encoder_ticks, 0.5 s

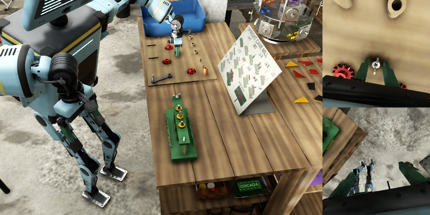R joints 0 136 33 110 132 -81 38, 408 -303 389, 0 0 -100, 0 -100 0, 110. L joints 87 98 -103 88 -85 56 19, 268 672 22, 0 1 -100, 52 -85 -1, 33. Torso joints 462. Base. Camera 901 -670 1012, -35 61 -71, 88 47 -4
2047,3592,2421,3300,3549,1130,2477,110,3043,3165,880,3046,1076,2679,2266,33,462,0,0,2048

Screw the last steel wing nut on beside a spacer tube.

2047,3593,2421,3299,3549,1130,2477,110,3042,3166,879,3047,1076,2678,2267,0,462,0,0,2048
